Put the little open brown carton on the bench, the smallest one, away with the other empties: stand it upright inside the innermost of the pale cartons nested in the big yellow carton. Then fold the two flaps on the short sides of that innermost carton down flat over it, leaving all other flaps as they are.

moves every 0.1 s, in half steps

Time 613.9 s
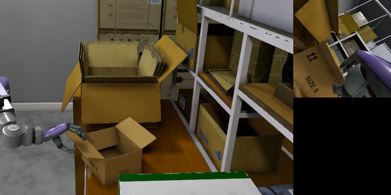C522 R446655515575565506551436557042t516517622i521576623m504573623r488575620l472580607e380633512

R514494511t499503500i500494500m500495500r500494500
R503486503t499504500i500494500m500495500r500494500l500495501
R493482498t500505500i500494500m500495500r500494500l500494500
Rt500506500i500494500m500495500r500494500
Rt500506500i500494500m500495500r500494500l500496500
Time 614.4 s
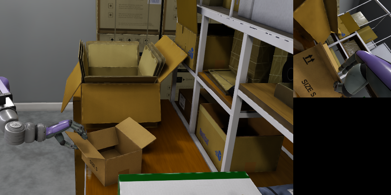C522 R447653516575565506552436557028t515522622i521566623m504565623r488566620l472571608e381631513

Rt500506500i500494499m500495500r500494500l500494500
Rt500506500i500494499m500495500r500494500l500494500
Rt500506500m500495500r500494500l500494500
Rt500506500m500495500r500494500l500495500
R500498500t500507500i500498500m500494500r500494500l500496500
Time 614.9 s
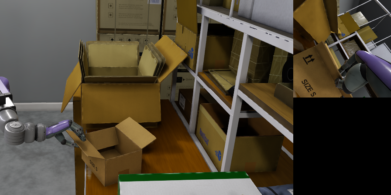C522 R447653515575565506552436557012t515531623i521559622m504557623r488556620l472563608e381631513

Rt500507500i500496499m500494500r500495500l500496500
Rt500507499i500495499l500496500
Rt500507499i500496499l500496500
Rt500504499i500499500r500499500l500495499
Rt501510496i500496499m500497498r500496500l500493499
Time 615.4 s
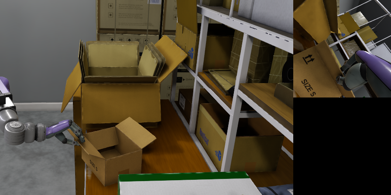C522 R447653515575565506552436557001t515537623i521555621m504552623r488551620l472557607e381631513

Rt502516493i499493498m500495498l500494499
Rt502518492i499491497m500495497
Rt502518492i499490496m501494497
Rm501494497l501499500
Rt501517493
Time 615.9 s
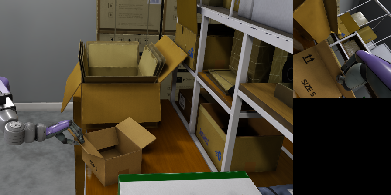C522 R447653515575565506551436557000t516540622i521555621m504551623r488548620l473550606e381631513

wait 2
Rt501509496i500494498m500497498
Rt500501500i500499500m500499500
Rt500499500i500501500m500501500r500501500l500501500
hold
Rt500500499i500501500m500501500r500502500l500502500
Rt500499500i500501500m500502500r500502500l500502500
